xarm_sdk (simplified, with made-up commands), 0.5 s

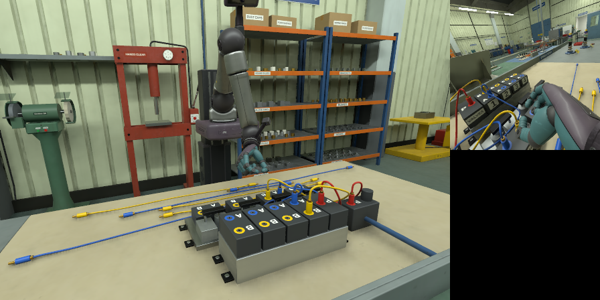R 567 -68 942, 78 14 -61, 32 -93 18, 10, tips 18 29 107, 17 65 108, 7 43 74, -10 40 66, -21 39 60. Base. Camera 1193 -436 1212, -90 35 -25, 37 93 -3
arm.set_servo_cartesian([567.1, -67.6, 942.3, 163.3, -50.1, 31.9])
arm.set_gripper_position(87)
arm.move_thumb(17.6, 29.3, 106.8)
arm.move_index(17.5, 64.8, 108.1)
arm.move_middle(6.6, 43.5, 74.2)
arm.move_ring(-9.7, 40.0, 65.9)
arm.move_little(-21.3, 39.2, 59.5)
base.move(0.0, 0.0, 0.0)

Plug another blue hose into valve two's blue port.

arm.set_servo_cartesian([521.9, -74.4, 944.8, 159.1, -29.0, 45.4])
arm.set_gripper_position(91)
arm.move_thumb(17.8, 29.4, 106.9)
arm.move_index(17.3, 64.5, 108.2)
arm.move_middle(6.6, 43.6, 74.4)
arm.move_ring(-9.8, 40.0, 66.1)
arm.move_little(-21.0, 39.2, 60.0)
base.move(0.1, 0.0, 0.0)
